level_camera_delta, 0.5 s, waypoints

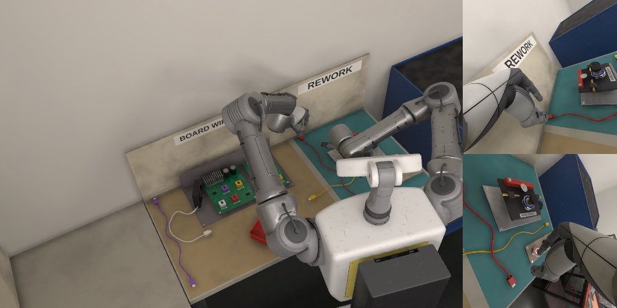R 351 1580 1229, 19 90 -38, 63 19 75, 15, tips 15 29 134, 17 73 135, 7 47 80, -11 43 72. L 140 1516 1411, 15 97 18, -52 23 -82, 15, tips 15 -29 134, 17 -72 135, 7 -47 80, -10 -43 71. Base. Camera 1690, -7 76 65, 100 10 0

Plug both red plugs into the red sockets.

R491548465485529466501t500500500i500500500m500500501r500500500 L514597558526533553500t500500500i500500500m500500501r500500500 B500500500
